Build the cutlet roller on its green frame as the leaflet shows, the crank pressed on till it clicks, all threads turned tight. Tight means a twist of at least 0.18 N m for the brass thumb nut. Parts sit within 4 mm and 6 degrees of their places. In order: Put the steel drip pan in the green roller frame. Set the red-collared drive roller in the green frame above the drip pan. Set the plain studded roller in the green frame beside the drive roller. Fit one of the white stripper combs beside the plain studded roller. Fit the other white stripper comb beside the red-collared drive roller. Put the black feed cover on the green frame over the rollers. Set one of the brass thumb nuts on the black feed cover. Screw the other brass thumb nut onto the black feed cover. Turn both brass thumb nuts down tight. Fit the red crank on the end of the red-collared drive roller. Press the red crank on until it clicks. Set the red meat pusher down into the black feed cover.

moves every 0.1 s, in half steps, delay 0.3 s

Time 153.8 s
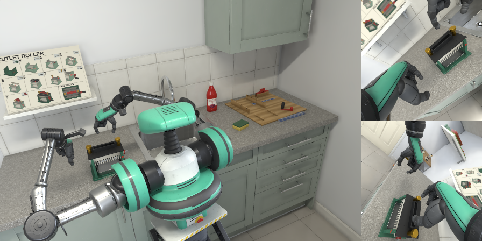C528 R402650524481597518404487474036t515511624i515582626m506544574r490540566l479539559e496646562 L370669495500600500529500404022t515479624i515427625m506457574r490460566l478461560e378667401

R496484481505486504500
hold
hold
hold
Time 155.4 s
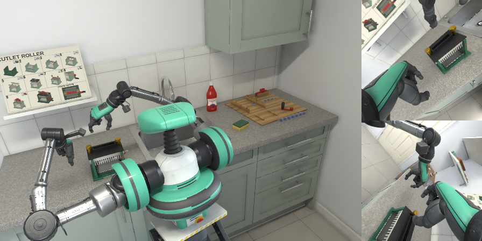C528 R401643516473594520413485453036t515511624i515582626m506544574r490540566l479539559e494644559 L369669495501600500528500404022t515479624i515427625m506457574r490460566l478461560e378667401

B500464471
B499455464
B499447458
B499442454
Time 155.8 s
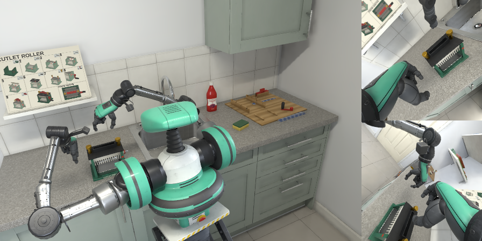C528 R409643523475594521411486457036t515511624i515582626m506544574r490540566l479539559e508644564 L377669504501600500524500403022t515479624i515427625m506457574r490460566l478461560e384667413

B498438450
B498434447
B498432445
B498431445
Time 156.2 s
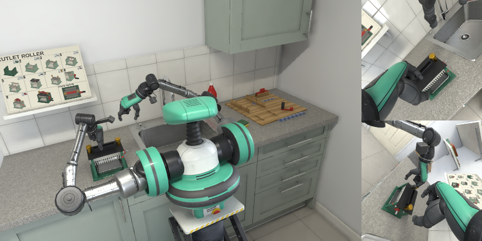C528 R438643545477594524406485469036t515511624i515582626m506544574r490540566l479539559e542644573 L404669529501600500512500401022t515479624i515427625m506457574r490460566l478461560e399667439

B497433446
B498436448
B498440452
B499445457
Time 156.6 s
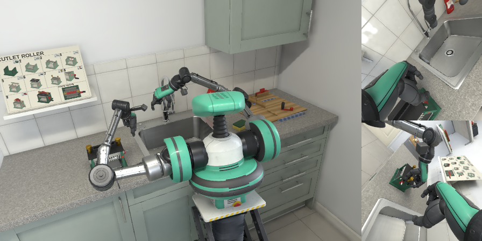C528 R478643566481594527402485484036t515511624i515582626m506544574r490540566l479539559e585644577 L441669556501600500496500400022t515479624i515427625m506457574r490460566l478461560e422667468

B499453462
R496500498 B500461468
B500470475
B500479483
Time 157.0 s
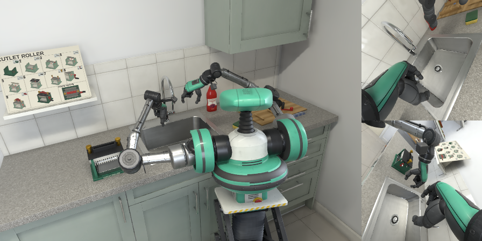C528 R514643579485594530401485498036t515511624i515582626m506544574r490540566l479539559e619644575 L477669574500600500482500402022t515479624i515427625m506457574r490460566l478461560e444667488

B500489491
B502495496
B506493493
B512486486
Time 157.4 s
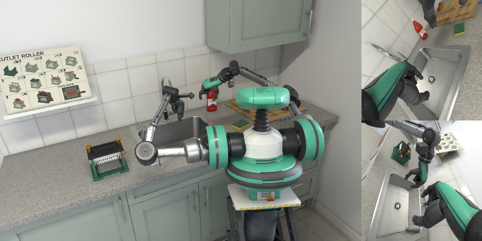C528 R532643583487594530401485504036t515511624i515582626m506544574r490540566l479539559e634644573 L495669581500600500476500403022t515479624i515427625m506457574r490460566l478461560e454667496

B518478477
R516498509498500501500 B524471470
B528464464
B532459459
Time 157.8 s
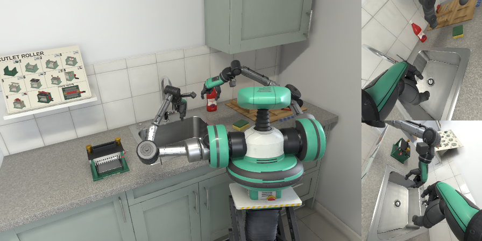C528 R536643587488594531401486507036t515511624i515582625m506544574r490540566l479539559e642644575 L499669586501600500473500404022t515479624i515427625m506457574r490460566l478461560e459667505

R502500499 B535455455
B538451451
B539448448
B540447446
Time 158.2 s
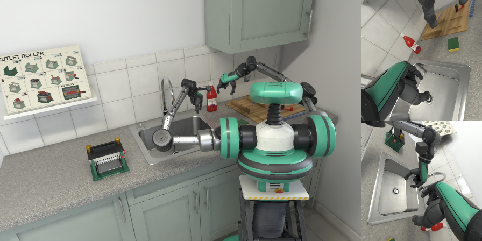C528 R565643604492594532403485518036t515511624i515582625m506544574r490540566l479539559e668644581 L527669607501600500462500407022t515479624i515427625m506457574r490460566l478461560e479667532

B540447447
B540448448
B539450450
B536454453
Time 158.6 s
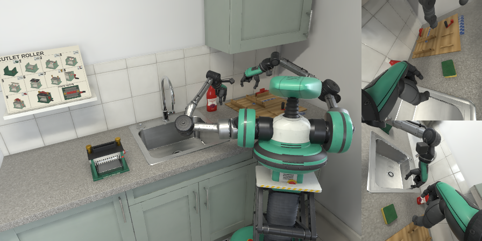C528 R605643622496594533407485532036t515511624i515582625m506544574r490540566l479539559e704644583 L568669631500600499449500414022t515479624i515427625m506457574r490459566l478461560e509667564

B533458457
B529463462
B524469469
B519476476
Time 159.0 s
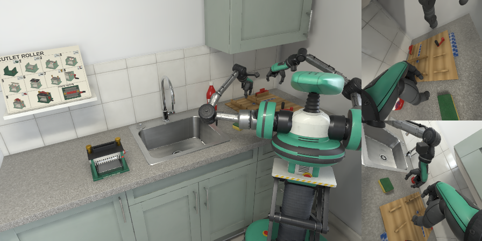C528 R645643634501595533412485545036t515511624i515582626m506544574r490540566l479539559e736644581 L610669647500600499437499422022t515479624i515427625m506457574r490459566l478461560e540667589

B514484482
B508491490
hold
hold
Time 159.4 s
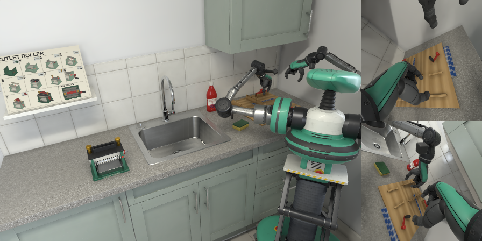C528 R669643637503594533416485553036t515511624i515582626m506544574r490540566l479539559e753644577 L636669654500600499431499428022t515479624i515427625m506457574r490460566l478461560e559667601

hold
hold
hold
hold
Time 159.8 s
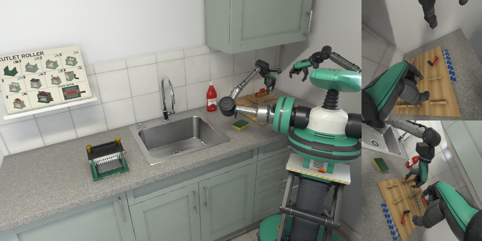C528 R671643637504594533417485554036t515511624i515582626m506544574r490540566l479539559e754644577 L638669654500600500430500429022t515479624i515427625m506457574r490459566l478461560e560667601

Lt500503501i500496501m500500504r500500501
Lt499512502i501486502m499496521r500504510l500500502
Lt500524501i503477501m498475543r499495535l501501522
Lt500528498i503474498m498450545r496464553l498480545
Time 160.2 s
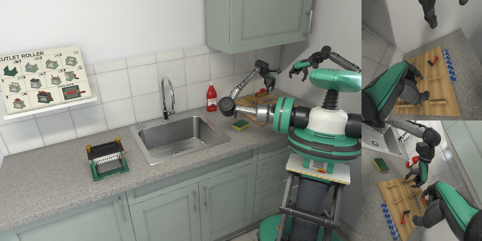C528 R672643637504594533417485554036t515511624i515582625m506544574r490540566l479539559e754644577 L638669654500600499430500429022t515479624i515427625m506457574r490460566l478461560e560667601

Lt500522497i502482497m499443529r498436543l492445543
Li504491497m500464508l492440522
Li503496499m500481500r500467502
Lr500486498l501486495
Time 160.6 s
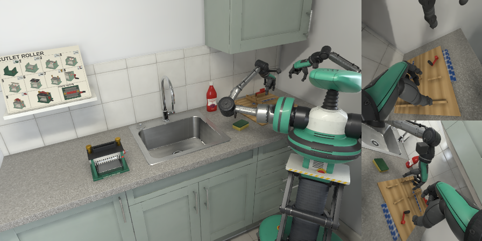C528 R671643637504594533417485554036t515511624i515582626m506544574r490540566l479539559e754644577 L638669654500600500430500429078t515505625i518400626m504423622r488443613l478455596e560667601

Ll501491495
Ll500493496
R500502500t500502500i500498500 L499500503t500493502i500502501m500503500r500502500l500502501
R502520510503490498500t500505500i500495500 L504506527501490497500t500487501i500508501m500508500r500508500l500509504
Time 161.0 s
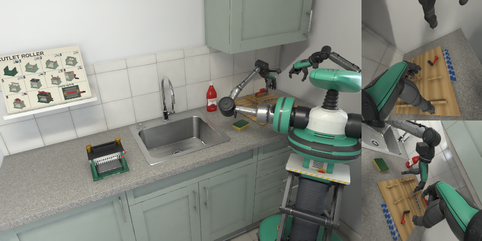C528 R671643637504594533417485554036t515511624i515582625m506544574r490540566l479539559e754644577 L638669654500600500430500429096t515512623i521394624m504395625r487395622l472402605e560667601

R508542526505480497500 L509514555501480494500t500484501i500512501m500512500r500512500l500511505
R516562540508472494500t500505500i500495500 L514522580502472492500t500488500i500512500m500512500r500511500l500511503
R521574548510468493500t501518498i502482497m500500498r500500498l500501498 L517526595502466492500t500489500i500512500m500512500r500512500l500512501
R524578552511466495500t500501500i500497500m501500500r499500500l500501500 L519526601502464492500t500488500i500512500m500512500r500512500l500511500
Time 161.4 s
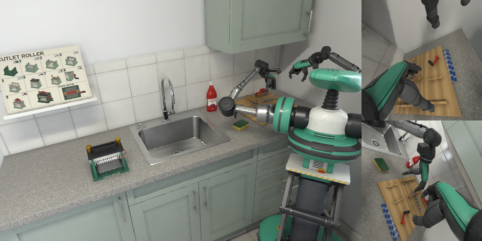C528 R672645639504594534414485550032t515514624i515579626m506544574r490540566l479539559e755648578 L638670658502600500433501426088t515503625i521400625m504400625r487399622l473406607e561667603

R524578552511466495500i499504500m500500501r500500501l500500501 L516526601503464491500t500488500i500513500m500512500r500512500l500509500
R525578551513464494500r500500501 L516526601503464491500t500489500i500512500m500512500r500512500l500504500
R524578552512464492500 L516526601502462489500t500499500i500502500m500501500r500506500l500499500
R524578552512466492500e490544507 L519526601502462489500t501484497i500509499m500504499r500506500l500500499
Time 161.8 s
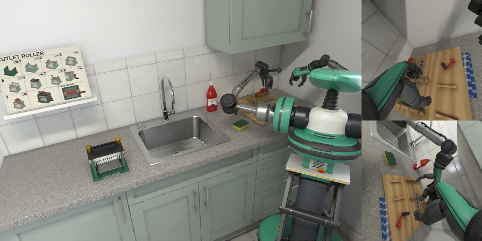C528 R676661649499591541405487528018t516523624i516569625m506544573r490540565l479539559e757661580 L642675678508600501453504412058t515488624i521416625m504415625r487415622l473421609e566665611

R524578552512466492500e485540506 L517528602503462491500t500499500i500504500m500504500l500502500
R526576552513466494500e476536512 L516526601505464489500t500499500m500505500r500504500
R526576552513464494500e469528512 L518526600505464489500m500504500r500502500e549494546
R525578553512464492500e467510513 L518526600503462491500t501484497i500508499
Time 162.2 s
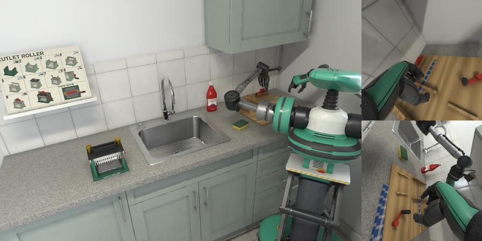C528 R681678660493588547400491502028t515517624i515577625m506544575r490540566l478539560e755672581 L646681699514599504478507403037t515476624i521426625m504422625r487424622l473423609e574665621

R524576552512466492500e463490516 L517524602503462491500t501500500i500501500m500501500
R524564545510472493500e463484516 L517528602503462491500t500503500i500499500
R518544534508480494500e463484513 L519524601505462489500
R510524518505488497500e474490508 L518526600503462491500
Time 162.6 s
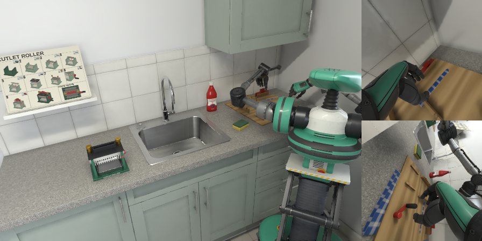C528 R685694672484585551403496475028t515517624i515577625m506544575r490540566l478539560e748674584 L650686720519598510505509401027t515472623i521431625m504427625r487427622l473425609e586665631

R505506507 L517522598504464492500
L515520582504470492500
L513514561504476495500
R499498498 L507506534503486498500
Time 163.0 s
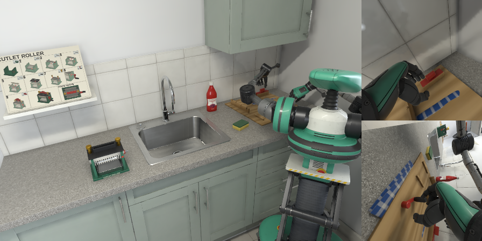C528 R688703677479583552407500463028t515517624i515577625m506544575r490540566l478539560e742672586 L653692742523596516531508405036t515479624i521428625m504427625r487427622l473425609e607664640

L504500512502494499500
hold
hold
hold
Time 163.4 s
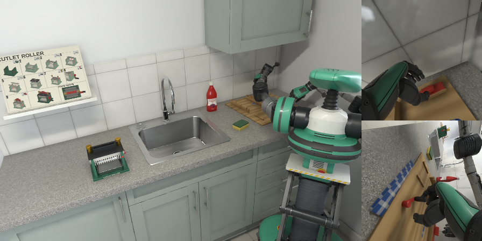C528 R688703678479583552407500463028t515517624i515577625m506544575r490540566l478539560e742672586 L656695753523595520544508411036t515479624i521428625m504427625r487427622l473425609e620664643

hold
R499524503503500501500t500505500i500495500 L500522500503500501500t500496500i500504500m500504500r500505500l500504500
R501546504504500502500e508514497 L500544500504500502500
R501552504504500502500e509510499 L498550501i500504500m500504500r500505500l500504500
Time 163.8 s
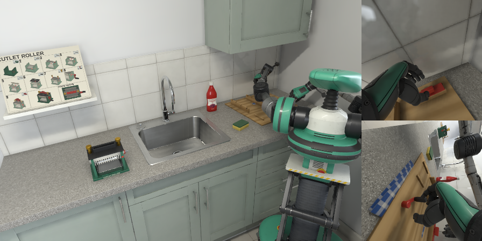C528 R688703677479583552407500463028t515517624i515577625m506544575r490540566l478539560e742672586 L656695753523595521545509411036t515479624i521428625m504427625r487427622l473425609e620664643

R502540503t500504500i500495500e506504498 L499540503t500497500i500504500m500504500r500505500l500505500
R499530498e501506502 L502528499i500504500m500504500r500505500
R501520497t500503500i500495500e501504502 L501518497t500497500i500504500m500504500r500506500l500505500
Rt500503500i500495500 L499508498i500505500m500504500r500506500l500505500
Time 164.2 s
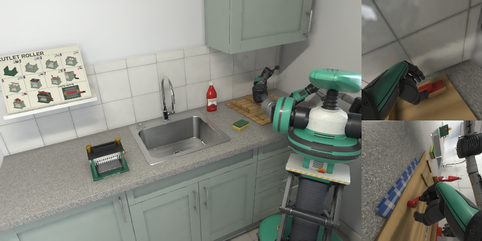C528 R688711679479581554407500463021t515522624i515572625m506544574r490540566l478539560e744674585 L655703753523595522544510411028t515475624i521432625m504431625r487432622l473429609e618668643

R500502500t500503500i500495500 Lt500497500i500504500m500504500r500506500l500506500
Rt499504500i500495500 Lt500497500i500505500m500504500r500506500l500506500
Rt499504500i500495500 Lt500497500i500505500m500504500r500506500l500506500
Rt499504500i500495500 Lt500497500i500505500m500504500r500506500l500506500
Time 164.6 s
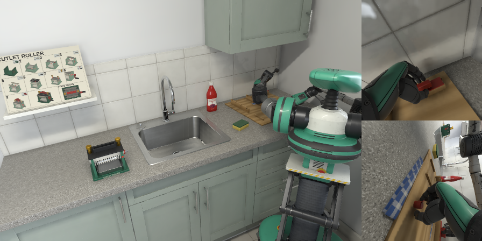C528 R688714678479581554407500463015t516525624i515567625m506544574r490540566l478539560e744675585 L655707753523595522544511411020t515472624i521437625m504436625r487439622l472436610e618669643

Rt500504500i500495500 Lt500496500i500505500m500505500r500505500l500506500
Rt501513496i502487495m500500498r500500499l500500499 Lt500501500i500502500m500505500r500501499
Rt503527490i505474488m500500497r500500497l501500497 Li500500499m500505500
Rt505537482i508465480m500500497 Lt500492498i500505498m500501499r500502499
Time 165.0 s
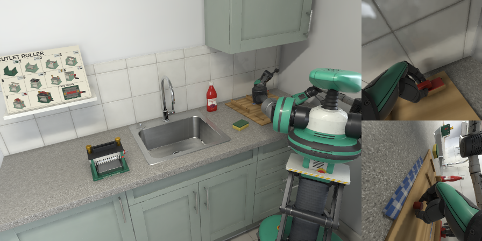C528 R688715679479581554407500463010t515528625i515562626m506544575r490540566l478539560e744675585 L655707753523595522544511411013t515470624i521442626m504441625r487446622l472443610e618669643

Ri507466481m500500497r500500497l501501497 Lt502476492i499513495m500504497r501503499
Rt505536483i508465481m500500497r500500497l501501497 Lt504464484i499519492m501507495r501504498
Rt504529488i506470486m500500497 Lt505463482i499521490m501510495r501505498
Rt502521493i504477491m500500497r500500497l500500498 Li498522490l500501500
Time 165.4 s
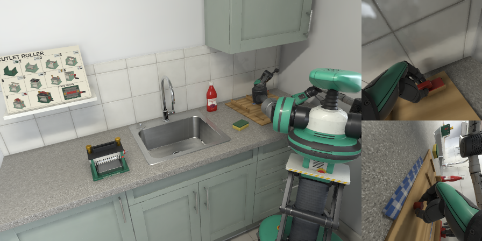C528 R688715679478581554407500463006t515531624i516560625m506544572r490540563l479539557e744675585 L655707753523595522544510411010t515469624i521444625m504444625r487447622l472447610e618669643

Rt502516495i503482494m500500497r500500497l500500498 Lt504465483m500511495
Rm500500497l500500498 L499496498i499523490
R499498498m500500497r500501497l500501498 Li498523489r501505498
hold
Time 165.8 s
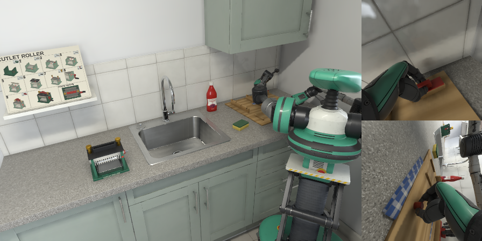C528 R688715679478581554407500463007t515531624i515561625m506544568r490540560l479540554e744675585 L656707753523595522544511411008t516466623i521443626m505443625r487448621l472447610e618669643

Rm500500497l500501499 L499498498t502471488i498519492m501509496r501504498
Lt502472488
Ri503483493m500501498r499501499l500501499 Lt503470486i498520491
Lm500510495
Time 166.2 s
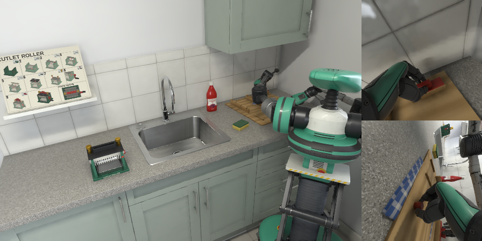C528 R688714679479581554407500463007t515530624i515561626m506544565r490541557l479541552e744675585 L655706753523595522544511411008t516466624i522444626m504443625r488448621l472448610e618669643

hold
Rr500502499 Lt502468485i494520490r500502499
Lt502464482i493522489m501511494
Li493522489
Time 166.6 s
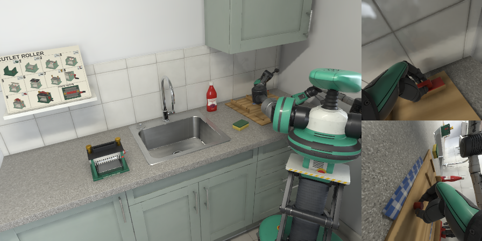C528 R688714678479581554407500463008t515530624i516561625m506545563r490542556l478542551e744675585 L655706753523595522545510411008t517467624i526444626m504443625r488451620l472448610e618669643

hold
Lt503465483
Lt502472488i497520491m500510495
Lt501475490i498518492m500509496
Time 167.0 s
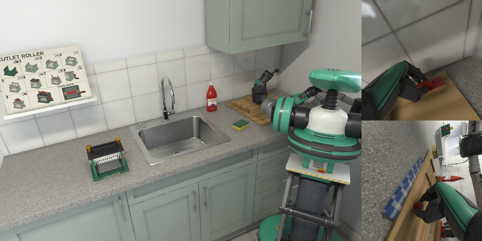C528 R688714678479581554407500463008t515530624i516561625m506545563r490543555l478542551e744675585 L655706753522595522545510411008t516466624i523444626m504443625r488452620l472448610e618669643

Rt501509498i501491498 Lt501475490m500508496r500499501
R499498498t501500500i500499500 Lt501470487i493519491m501508496
Rt500499500i500501500 Lt501472488i496518492
R501498497t500499500i500501500 Lt501475490i498517493r500501500
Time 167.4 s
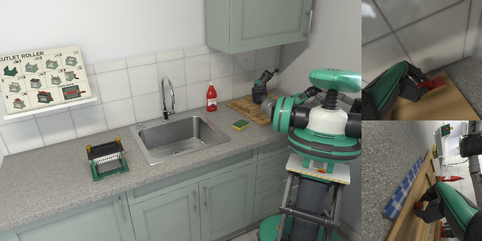C528 R688714678479581554407500463008t515530624i515561625m506545563r490543555l478542551e744675585 L655706753523595522545510411008t517467624i525444626m504444625r488452620l472448610e618669643

R501498497505496497500t500498500i500502500e506488498 Lt501474490
R503498498513490494500t500498500i500502500e512486496 Lt502472488i498519492
R504498499514490493500t500495500i500506500m500498503r500498504l500499503 Lr500502499
R503500501509494496500t500496500m500499503 Lt501475490i496517492m500508496r500501500
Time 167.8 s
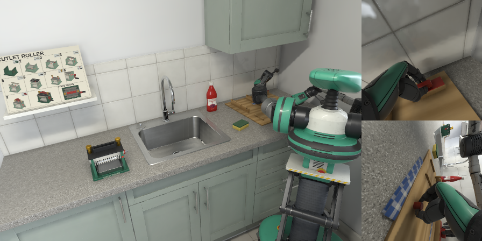C528 R688714678479581554407501463011t515528624i515563626m506545563r490543555l478542551e745674585 L655706753523595522544510411008t516467624i522444626m505443625r488451620l472448610e618669643

Rt500498500m500499507r500498507l501498506 Lt499470487i491520491m500508496
Rm500500506r500500504l500499503 Lt500467485i493521490m500509496r500501500
Rt500501500m500500503r500500504l500500503 Lt501474490i498517493m500508497r501500500
Rm500500502r500500502l500500502 Lt502473489i497518492m500508496r500499500
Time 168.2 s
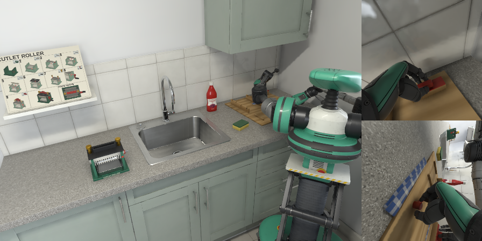C528 R688714679478577559410507458017t515524624i515568626m506544565r490541559l478541553e746673585 L655706753523595522545510411008t517467624i523444626m505444625r488453620l472448610e618669643

Rm500500502r500500502 Lt502474490
Rt500505500i500494500m500500504r500499503l501499503 L501482497i499518492r500501500
R502500499499498503500r500499502l501499502 L501452494t501473489
Rt500505500i500493500 L503434476503506501500
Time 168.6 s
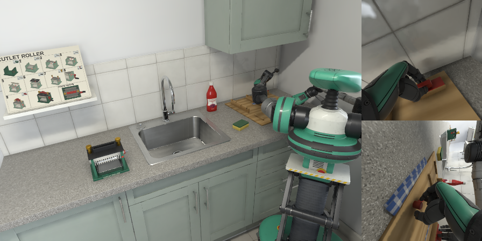C528 R688714679478577559410507458017t515524624i515569626m506543570r490541564l478540557e746673585 L655706753523595522544510411008t516467624i521444626m504443625r488452620l472448610e618669643

Rt500504500i500493500m500500501 L504438446506518501500e419482485
Rt500504500i500497499 L504448422508526502500t503468485i497521490m501511495e391488473
Rt501510497i502488496r500500499l500500499 L504450407509532503500t503464482i497523488m501512494
Rt502525491i504475489m500500497r500500497l500500498 L508452402509534503500
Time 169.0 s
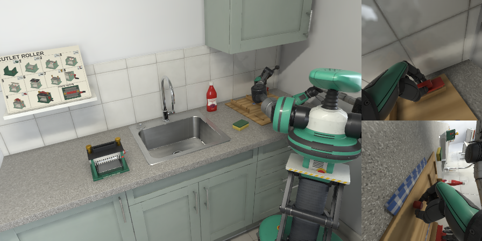C528 R689714679477577559410506457010t515529624i515564626m506543574r490540566l479539560e746674585 L656697750523595523542512410008t516467624i522444626m504443625r488452621l472448610e610666641

R502498499t504537483i507464481l501500497 L509448401509534503500i497523489
Rt504536482i503463479m500500497r500500497 L509448401509534503500
Rt508536483i497466480m500500497r500500497l501501497 L508450402508534504500
Rt515530487i502469483m500500497r500500497 L508448402507534503500
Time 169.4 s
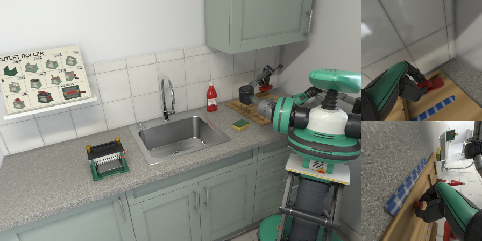C528 R688713679477577559410506457006t515531624i525560626m506543572r490540564l479539558e746674585 L657687731526593525521520404008t516466624i521444626m505443625r488452621l472448610e589665633

Rt517522492i502476489m500500497r500500497l500500498 L508448402508534502500
Rt518515496i501484494m500500497r500500497l500500498 L508448402509536503500
Ri501484494m500500497l500500498 L509448401509536503500
Rt508518494m500500497r500501497l500501498 L509448401509534503500
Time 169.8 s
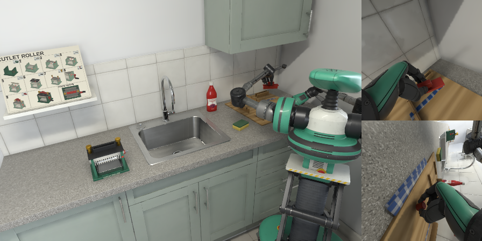C528 R688714678477577559410506457002t506534623i518559625m506544569r490540561l479540555e747674585 L659676711529592525497527404008t516466624i522444626m505443625r488452621l472448610e577665624

Rt501518494m500500497l500501498 L508448402509534503500
L508452409507532503500
L506460425507528503500t503466483r500501499
Rt499518494m500501499r499502499l500501499 L505470448506520501500
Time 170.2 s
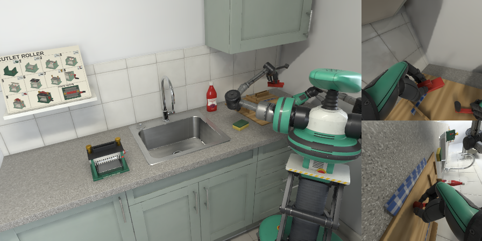C528 R688714678477577559410506457006t521531624i516560625m507544565r490540558l479540552e747674585 L661665690533591525474534410008t516466624i522444626m505443625r488452621l472448610e569665616

L503484473
L502494492500504500500i497524488r500502499
hold
Lt504466483r501500500
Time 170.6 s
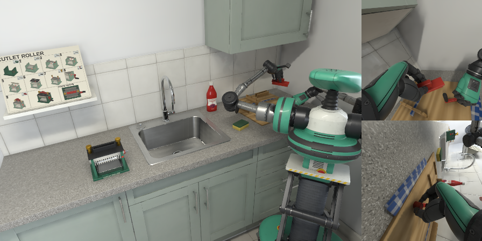C528 R688714678477577559410506457006t519531624i516560625m507544563r490542556l478541551e746674585 L662658677536590523459538417008t516466624i522444626m505443625r488453620l472448610e567665612

Rt499517495 Lr500498501
hold
Lr500501500
hold
